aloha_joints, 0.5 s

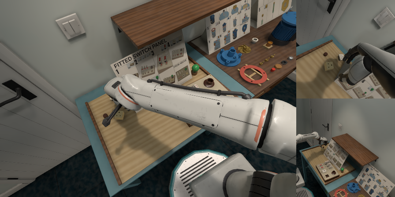R joints -31 7 103 -35 38 20, 620 294 151, 10 -6 -99, 95 29 8, 57, tips 21 27 177, 34 106 178, 9 106 178, -14 57 94, -31 56 84. Torso joints 370. Base. Camera 261 285 701, 49 -17 -85, -46 -89 -9
[-0.543, 0.128, 1.791, -0.608, 0.661, 0.344, 0.42, 0.021, 0.027, 0.177, 0.034, 0.106, 0.178, 0.009, 0.106, 0.178, -0.014, 0.057, 0.094, -0.031, 0.056, 0.084, 0.370, 0.000, 0.000, 0.000]

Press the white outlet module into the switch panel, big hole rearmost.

[-0.664, 0.535, 1.336, -1.023, 1.118, 0.899, 0.42, 0.021, 0.028, 0.177, 0.034, 0.105, 0.178, 0.009, 0.105, 0.178, -0.015, 0.057, 0.093, -0.030, 0.056, 0.084, 0.370, 0.000, 0.000, 0.000]
